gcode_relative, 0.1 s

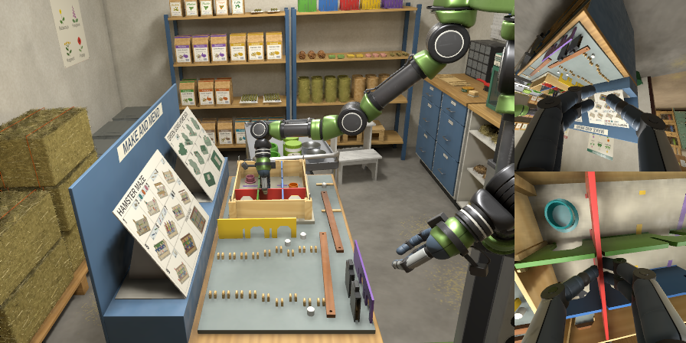R 663 -358 965, -3 -15 -99, -4 -99 15, 0, tips 0 -9 144, 12 8 146, -12 8 146. L 407 465 1215, 47 -50 -73, 68 73 -7, 15, tips 0 17 145, 12 -15 146, -12 -15 146. Base. Camera 672 1141 1710, 1 -91 -40, -100 0 -4

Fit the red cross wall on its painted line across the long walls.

T1 G91 G1 X0.0 Y0.0 Z0.0 A0.0 B0.0 C0.0 S3.6
T1 M100 (thumb) 0.0 -2.9 0.5
T1 M100 (index) 0.0 3.5 0.3
T1 M100 (middle) 0.0 3.4 0.4
T2 G91 G1 X0.0 Y0.0 Z0.0 A0.0 B0.0 C0.0 S15.3
